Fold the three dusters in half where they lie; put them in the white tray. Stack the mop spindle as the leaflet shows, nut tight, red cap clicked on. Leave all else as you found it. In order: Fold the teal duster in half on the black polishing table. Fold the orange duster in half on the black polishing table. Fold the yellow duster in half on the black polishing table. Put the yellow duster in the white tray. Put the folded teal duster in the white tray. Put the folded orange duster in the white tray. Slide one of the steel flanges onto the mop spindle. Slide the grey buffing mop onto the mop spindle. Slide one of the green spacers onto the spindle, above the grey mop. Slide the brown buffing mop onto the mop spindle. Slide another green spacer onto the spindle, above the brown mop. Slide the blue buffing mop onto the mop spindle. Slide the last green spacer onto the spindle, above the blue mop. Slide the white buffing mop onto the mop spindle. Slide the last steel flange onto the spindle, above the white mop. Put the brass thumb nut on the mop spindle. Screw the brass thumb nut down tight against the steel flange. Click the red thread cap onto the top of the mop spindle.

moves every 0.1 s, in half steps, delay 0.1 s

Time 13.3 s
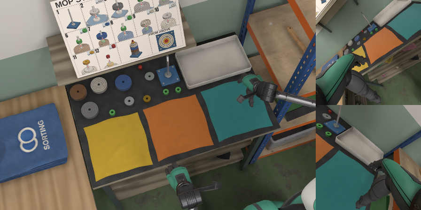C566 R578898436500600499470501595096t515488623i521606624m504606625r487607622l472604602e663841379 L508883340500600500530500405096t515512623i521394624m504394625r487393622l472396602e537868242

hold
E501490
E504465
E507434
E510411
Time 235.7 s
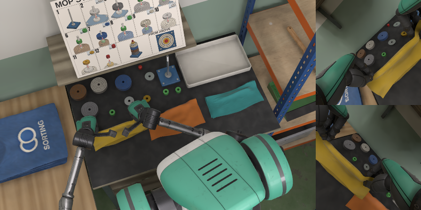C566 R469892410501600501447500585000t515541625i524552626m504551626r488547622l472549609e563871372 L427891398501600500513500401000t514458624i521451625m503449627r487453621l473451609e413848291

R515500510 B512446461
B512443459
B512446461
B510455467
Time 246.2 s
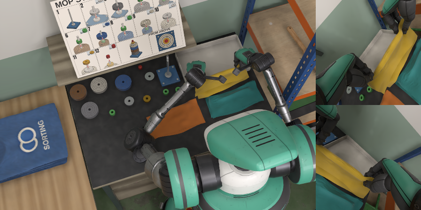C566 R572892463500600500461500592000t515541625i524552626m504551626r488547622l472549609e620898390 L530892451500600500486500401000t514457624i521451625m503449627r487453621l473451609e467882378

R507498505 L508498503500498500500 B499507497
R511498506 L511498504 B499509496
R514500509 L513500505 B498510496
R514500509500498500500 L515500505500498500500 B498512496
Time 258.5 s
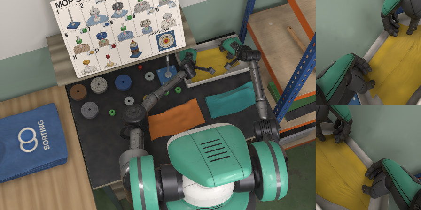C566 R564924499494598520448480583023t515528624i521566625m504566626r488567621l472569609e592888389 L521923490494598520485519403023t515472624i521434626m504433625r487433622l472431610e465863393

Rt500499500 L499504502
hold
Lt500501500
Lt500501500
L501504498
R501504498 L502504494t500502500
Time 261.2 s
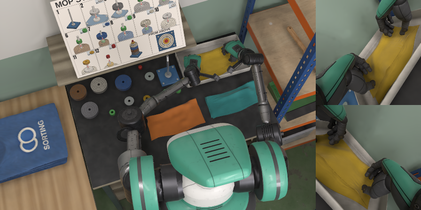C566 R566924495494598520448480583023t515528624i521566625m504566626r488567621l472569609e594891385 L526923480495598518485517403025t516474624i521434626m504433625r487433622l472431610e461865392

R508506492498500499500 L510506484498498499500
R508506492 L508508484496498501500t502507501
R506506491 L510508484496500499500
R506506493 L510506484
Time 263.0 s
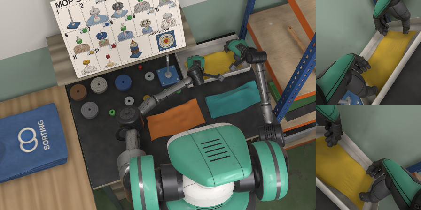C566 R569915492495599515453484587051t515511624i521577625m504577625r488578621l472580609e597891384 L529915474496599513486512402049t515487625i521423625m504423625r487423622l472420610e459863392

R509462473492512500500 L506460477494504498500
R511468466492514500500 L508464469494504498500e485482502
R515480460492514500500 L511476466494506498500t500499500
R516488457494514498500 L514490462494506498500
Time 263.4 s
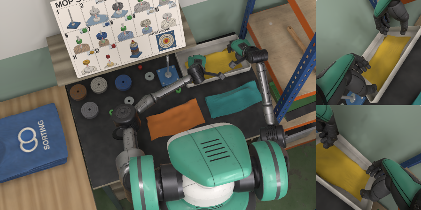C566 R571908485496599510462489592046t515516625i521577625m504577625r488578621l472580609e598892382 L531908468497600509482508402046t515484625i521423625m504423625r487423622l472420610e456860393

R519500453494514498500 L515500459494506498500
R520500449494512500500 L516500455494506498500
R522500448494510500500 L519500453494506498500
R523500446494510498500 L521498454
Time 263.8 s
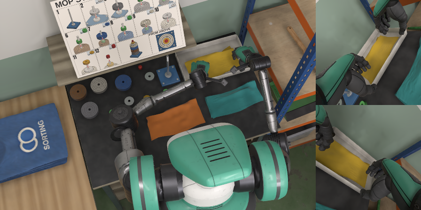C566 R576908474497600507470493595046t515516625i521577625m504577625r488578621l472580609e602897374 L535908458499600505478504402046t515484625i521423625m504423625r487423622l472420610e454862392

R524504448494508498500 L522502456496502499500
R525508453496506499500 L521506458e502502501
R526514457496504499500 L521512460
R527518460496504499500 L520514464
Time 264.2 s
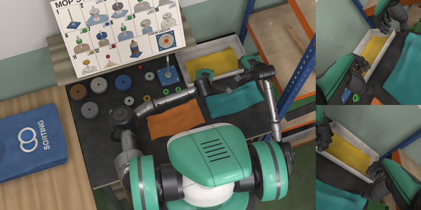C566 R581910464499600504475496597046t515516625i521577625m504577625r488578621l472580609e606900366 L539909449499600503478503403046t515484625i521423625m504423625r487423622l472420610e454863391

R526518465496502499500 L519518468498500499500
R522516471 L518516472
R513510483 L510510484
L503502495
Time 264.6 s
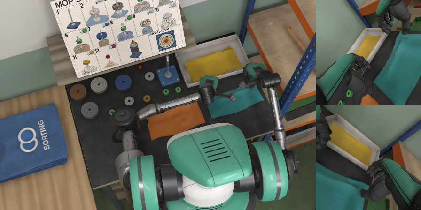C566 R586913458499600503476497597046t515516625i521577625m504577625r488578621l472580609e609902359 L543913444500600503478503403046t515484625i521423625m504423625r487423622l472420610e455865391

hold
R498500499
Rt500497500i500503500m500503500r500503500l500503500 L500500500t500503500i500497500m500497500r500497500l500497500
R500506500 L503504503
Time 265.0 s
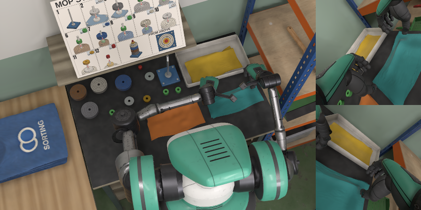C566 R586913458499600502476497597047t515516625i521578625m504578625r488579621l472581609e609902359 L543913444500600503478502403047t515484625i521422625m504422625r487422622l472419610e455865391

R499512502 L505510503
R499516504 L507516506r500499500
R498516506 L507518506
R497518505 L507518506
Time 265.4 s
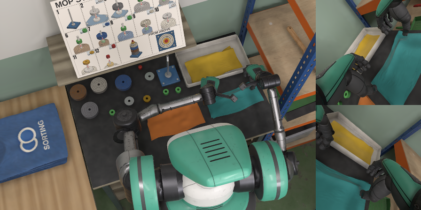C566 R585916458499600502476498597051t515513625i521580625m504580625r488581621l472583609e608902359 L544916445499600503478502403052t515487625i521420625m504420625r487420622l472417610e457866391

R497520503 L507518504
R499522502 L505520503
R500520500 L501522502501500498500
R500520500 L500522500
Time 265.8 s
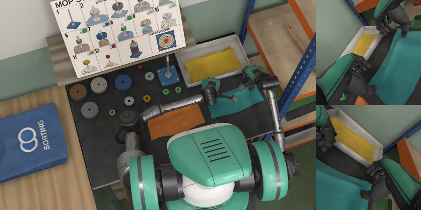C566 R585921459499600502476498597051t515513625i521580625m504580625r488581621l472583609e608903358 L545920446500600503477503403052t515487625i521420625m504420625r487420622l472417610e459868390

R500520500 L500520500
R501518498 L500518500e502500501
R500512500 L501514498
R500506500 L500506500
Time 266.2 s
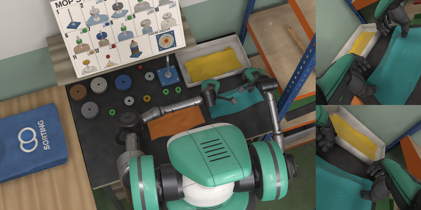C566 R585925459499600502476498597051t515513625i521580625m504580625r488581621l472583609e607903356 L545924446500600503477503403052t515487625i521420625m504420625r487420622l472417610e459869390

L500502500
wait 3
R500500500 L500500500
R500502500 L500502500
hold
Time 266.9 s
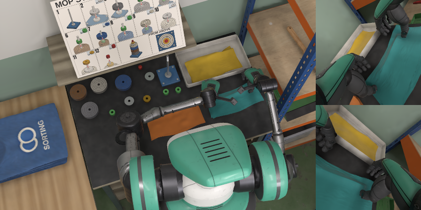C566 R585925459499600502476497597051t515513625i521580625m504580625r488581621l472583609e607903356 L545924446500600503477503403052t515487625i521420625m504420625r487420622l472417610e459869390

R500502500 L501502498
R500502500 L500502500
R498504499 L500504500
hold
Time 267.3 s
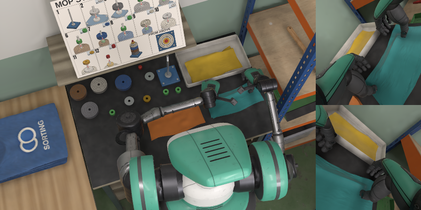C566 R585925459499600502476497597051t515513625i521580625m504580625r488581621l472583609e607903356 L545925446500600503477503403052t515487625i521420625m504420625r487420622l472417610e459870390

R501504498 L498502499
Rt501500500
L500502500
hold
Rt501499500
Rt501503500i500497500m500497500r500497500l500497500 Lt500497500i500503500m500503500r500503500l500501500
R500504500498500499500t501505500i500495500m500495500r500495500l500495500 L500502500498500501500t500495500i500505500m500505500r500505500l500503500
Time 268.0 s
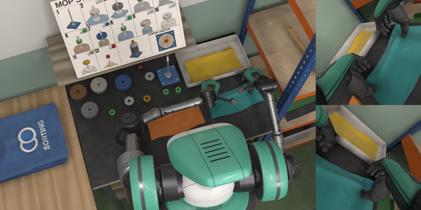C566 R585926459499600502476498597051t514514624i521580625m504580625r488581621l472583609e607903356 L545925446500600503477503403051t515487624i521420625m504420625r487420622l472417610e459870389

Ri500495500m500495500r500495500l500495500 L501504498496500501500i500505500r500505500
R501504498498500499500i500495500m500495500r500495500l500495500 Lt500495500i500505500m500505500r500505500l500503500
R501504498498500499500t500505500i500495500m500495500r500495500l500495500 L498502499498500499500i500505500m500505500r500505500l500503500
R501504498i500495500m500495500r500495500l500495500 L499502498t500495500i500505500m500505500r500505500l500503500
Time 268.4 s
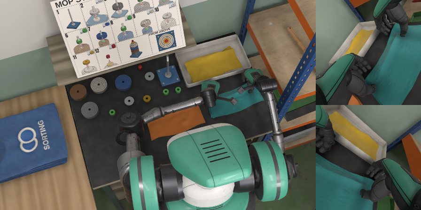C566 R585926458500600500476499597041t515517624i521573625m504574625r488574621l472576609e607903357 L545926445500600500477500403042t515483625i521426625m504426625r487426622l472421610e460870390

R501504498t500505500i500496500m500495500r500495500l500495500 L499502498t500495500i500505500m500505500r500505500l500503500
R501504496i500496500m500495500r500495500l500495500 L499502498t500495500i500505500m500505500r500505500l500503500
R502504494t501505500i500496500m500495500r500495500l501495500 L499502498t500494500i500505500m500505500r500505500l500504500
R502504494t501506500i500496500m500495500r500495500l501495500 L497502495t500494500i500505500m500505500r500505500
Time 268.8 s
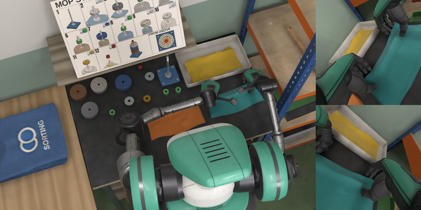C566 R585926457500600500476500597032t514520624i521568625m504567625r488567621l472569609e608903356 L545926444500600500477500403032t515480625i521433626m504433625r487433622l472425610e459870389

R502504494t501505500i500495500m500495500r500495500l500495500 L497502495t500493500i500506500m500505500r500506500l500504500
R502504494t500506500i500495500m500495500r500495500l500495500 L497504495t500493499i500506500m500505500r500506500l500505500
R502504494t500506500i500494500m500495500r500495500l500495500 L497504495t500493499i500506500m500505500r500506500l500505500
R502504492t501506500i500493500m500495500r500495500l500495500 L498504493t500493499i500507499m500505500r500506500l501506500
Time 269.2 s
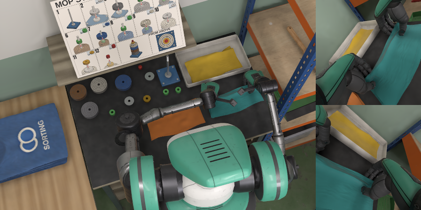C566 R586926456500600500476500597023t514524625i521565626m504561625r488561622l472563609e608904355 L544925443500600500477500403020t515474625i521439626m504439625r487440622l472430610e458870389

R502504492t501507500i500492499m500495500r500495500l500495500 L498502493i500507499m500505500r500506500l501506500
R502504492t501506500i500493500m500495500r500495500l500495500 L498502491t500495500i500507499m500505500r500506500l500506500
R503504490t500507500i500493500m500495500r500495500l500495500 L497504489t500495500i500507499m500505500r500506500l500506500
R503504490t500507500i499493500m500494500r500495500l500495500 L497504489t500495500i500502499m500505500r500506500l500506500
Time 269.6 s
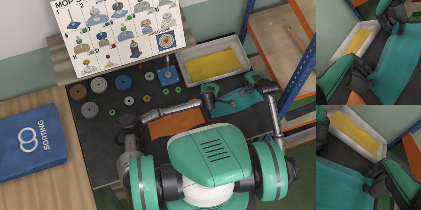C566 R586926455500600500476500597009t515531625i522557626m504555626r488555622l472556609e608904353 L544925442500600500477500403009t515469624i521443626m504445626r487448622l472438610e457870389

R503504490t500507499i499492498m500494499r500495500l500495500 L497504489t500495500m500506500l500506499
Rt500507499i500491497m500493499r500495500l500495500 L498504491t500494500m500506500l500506499
Rt500508500i500495499r500496500 Lt499493500m501506499l500506500
Rt501508498i500495498m500497498 Lt499492499m501503498
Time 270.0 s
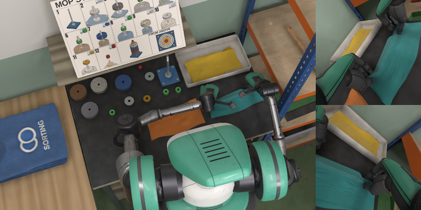C566 R586926454500600501476499597001t515534625i522550625m504551627r487549622l472550609e609904352 L544925440500600500477501403004t516465625i522442626m503448627r487452622l472446609e456870389

Rt502517494i499490496m501494497 Lt499491499m501503498l500504500
Rt502524491i498485494m501491496 Lm500504498
Rt502525491m501491496 Lt500489496i499506498m500507497
Lt501481493i499510497m501510496
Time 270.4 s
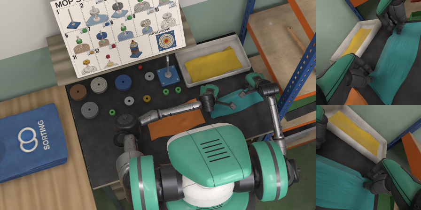C566 R586926453500600501476499597000t516536625i524550626m504550626r487548622l472549609e609904352 L544925440500600500477500403002t516461626i522442626m503448627r487453622l472450609e456871388

Rt502525490 Lt502476490i499513495m502511495
hold
hold
Lm500511495
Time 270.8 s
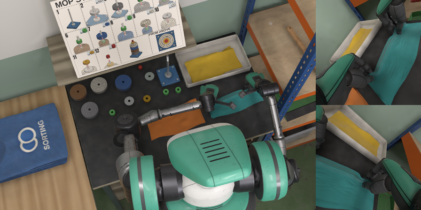C566 R586925454500600501476499597000t516536625i524550626m504550627r487547622l472549609e609904352 L544925440500600500477500403000t516460625i522443626m504448628r487453622l472451609e456870388

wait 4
R501500498 L501498498
R500492500 L500492500
R499484502 L499484502
R499478504 L497478503
R499476504 L497478503500502500500
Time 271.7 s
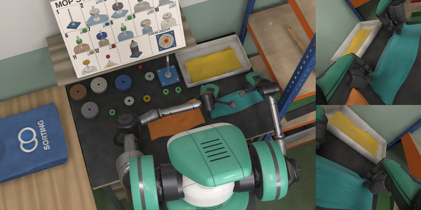C566 R586923454500600500476500597000t516536625i524549625m504550627r487547622l472549609e609903353 L544923440500600500477500403000t516460625i522443626m504448628r487453622l472451609e456869389

R499478504 L497478503
R499480504 L499480504
R499484502 L499484504
R500490500 L499490502
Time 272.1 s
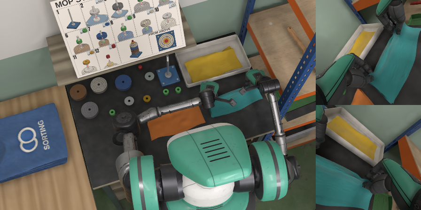C566 R586919455500600500476500597000t516536625i524549625m504550627r487547622l472549609e609903355 L543919441500600500477500403000t516460625i522443626m504448628r487453622l472451609e456868390

hold
hold
hold
R497490503 L495490503e497488503
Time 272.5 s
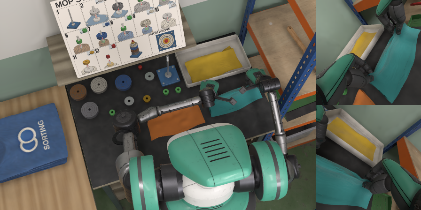C566 R586918455500600500476500597000t516536625i524549625m504550627r487547622l472549609e609903356 L543918441500600500477500403000t516460625i522443626m504448628r487453622l472451609e456868390

R494478507 L493478504
R489470510498500499500 L492472508
R489470511 L489472510
R488470515 L488472513500498500500
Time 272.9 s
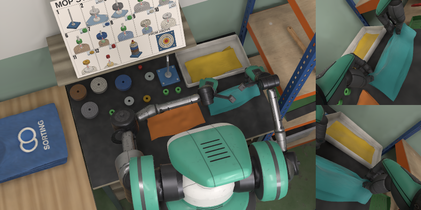C566 R584913456500600500476500597000t516536625i524549625m504550627r487547622l472549609e609901360 L541913443500600500477500403000t516460625i522443626m504448628r487453622l472451609e454865390

R487472517 L488472515
R486474521 L487474519
R486476523 L486476521
R485478527 L485478525
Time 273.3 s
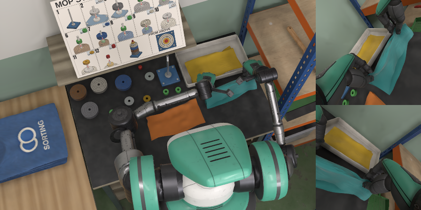C566 R581907461500600499476501597000t516536625i524549625m504550627r487547622l472549609e607899367 L539907447500600500477500403000t516460625i522443626m504448628r487453622l472451609e453862391

R484482531501498498500 L484480531
R482484537 L482482537
R481486539500498500500 L481484540
R483490541 L480490542e500484506
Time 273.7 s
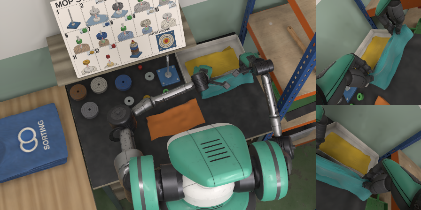C566 R577904468501600499475501597000t516536625i524549625m504550627r487547622l472549609e604896375 L535903455500600500478500403000t516460625i522443626m504448628r487453622l472451609e453860392

R485494541502498501500 L483496541
R487502542502498501500 L485502541
R485510541 L487508540
R487516542500498500500 L487516540500498500500
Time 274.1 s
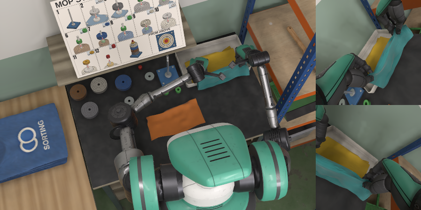C566 R574905477500600499474501597000t516536625i524549625m504550627r487547622l472549609e600892382 L532904464500600500478500403000t516460625i522443626m504448628r487453622l472451609e454858393

R487520540 L488520538
R488520538502498501500 L488520536500498500500
R489520534500496500500 L487520534
R490520530 L490520530500498500500
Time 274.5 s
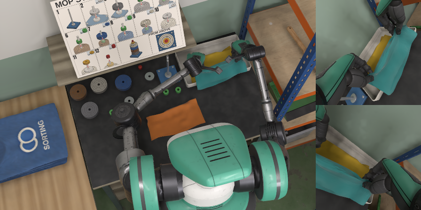C566 R572909486500600499472501596000t516536625i524549625m504550627r487547622l472549609e597889387 L529908472500600499479499402000t516460625i522443626m504448628r487453622l472451609e458859393

R490522530499496498500 L490522530498498499500
R490522528499496498500 L490524528497498497500
R492520529498498499500 L490522528497498497500
R491520527496498499500 L491522527498498499500
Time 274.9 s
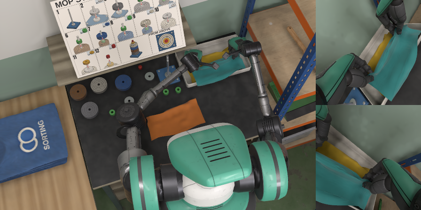C566 R570914492501600497470503595000t516536625i524549625m504550627r487547622l472549609e593885391 L527913478501600497480497402000t516460625i522443626m504448628r487453622l472451609e462860394

R491518525496498499500 L491520525498498499500
R493518525498498499500 L492518523498498499500
R494516523498498499500 L492516523498498499500
R492514521497498497500 L494516523498498499500
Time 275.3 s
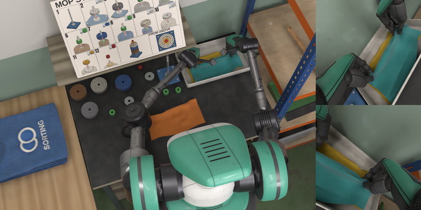C566 R568918497502600494468506595000t516536625i524549625m504550627r487547622l472549609e590880396 L525917483501600495481495402000t516460625i522443626m504448628r487453622l472451609e468860394

R492514521 L492514521498498499500
R495512519498500499500 L493514517
R496510515498500499500 L494512515498500499500e526488503
R498504508 L497506510
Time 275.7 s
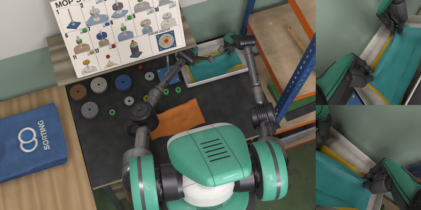C566 R567921501503600492468509594000t516536625i524549625m504550627r487547622l472549609e586874400 L524920487502600493482493402000t516460625i522443626m504448628r487453622l472451609e475859395

hold
hold
hold
R500500500
R499500502t501522491i496489495m501494496r500501500l500501500 Lt501480491i499510496m500509495r500499500l500499500
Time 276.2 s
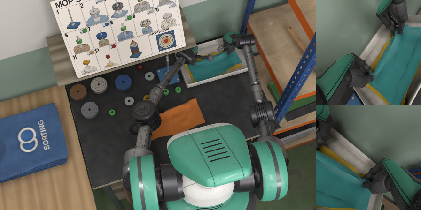C566 R567921502503600492468509594000t516536625i524549625m504550627r487547622l472549609e586873400 L524920488502600493482493402000t516460625i522443626m504448628r487453622l472451609e476858395

R499500504t500509496i497500499m500505499r499511501l498508501 L499500502502498501500t500494497i499500499m499498498r500492500l498490502
R497498505t499490499i499516501m500522502r499521501l497521501 L498500506t499513499i500487500m500485498r499477501l499478501
R496496507t499480500i498524500m500523500r500522500l500525500 L498498506504500501500t498523500i500482500m501478499r499474500l500477500e501492502
R495494509501500502500t500479501i499520500m500516499r501514499 L498496508504500501500t498526500i500482500m501480499r501482499e499490502
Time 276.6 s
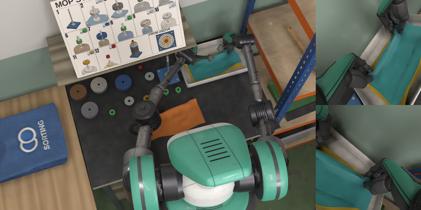C566 R566921503503600492468509594012t515534624i522559626m504564627r486563623l469563611e585871402 L523920489502600494483494402012t516465624i521436625m504439626r487437623l470435611e476858395

R497492510503500503500t500488500i499513499m500509498r501509499l501509499 L496496507506500502500t499514500i500491500r501491499l501491499e498494501
R498488508504500501500m500504499r500506499l502505499 L498494508506500502500t500504500i500498500l501495499e498496501
R498484508506500502500i500502500 L498490506506500502500m500499500
R499488504506500502500r500502500 L499490504506500502500
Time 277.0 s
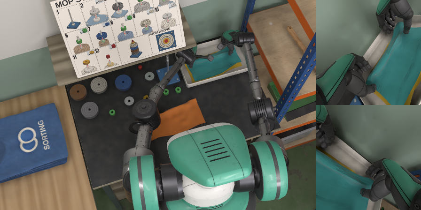C566 R565919505502600494468506594044t515517624i521576625m504576625r487575621l472578609e584870402 L523919491501600498483498402045t515484624i521423625m504423625r487424622l472422609e475856395

R499486502506500502500 L499488504506500502500
R500486500504500501500 L501488502506500502500
R501486498504500501500 L499488502506500502500
R501488498506500502500 L500488500506500502500
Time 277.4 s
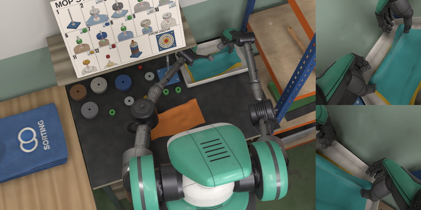C566 R565916505501600498468503595044t515517624i521576626m504576625r487577622l473579609e586872401 L523917492500600502483502402045t515483624i521424625m504423625r487423622l472421609e473856395

R501488498506500502500 L501488498506500502500
R501486498506498502500 L501486498506500502500
R501488496504498501500 L499486498503500503500
R501488496503500503500 L501486498503500503500
